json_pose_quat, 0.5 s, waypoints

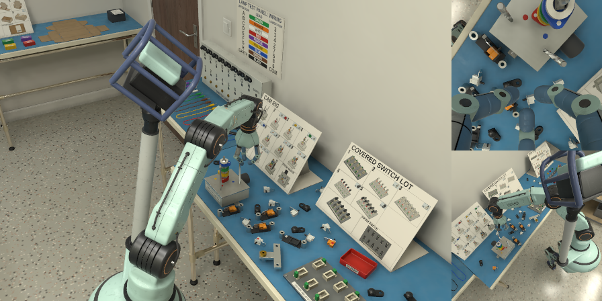R 298 493 209, -4 6 -100, 82 57 0, 20, tips 0 -18 146, 16 9 147, -15 9 146. Base. Camera 88 -1042 1284, 7 83 -55, 100 -9 -1
{"arm": {"position": [0.298, 0.493, 0.209], "rotation": [0.033, -0.461, -0.887, -0.018], "gripper": 0.020, "thumb": [0.000, -0.018, 0.146], "index": [0.016, 0.009, 0.147], "middle": [-0.015, 0.009, 0.146]}, "base": [0.000, 0.000, 0.000]}

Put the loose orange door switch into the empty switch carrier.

{"arm": {"position": [0.209, 0.576, 0.210], "rotation": [0.047, -0.725, -0.687, 0.010], "thumb": [0.000, -0.017, 0.147], "middle": [-0.015, 0.008, 0.146]}}
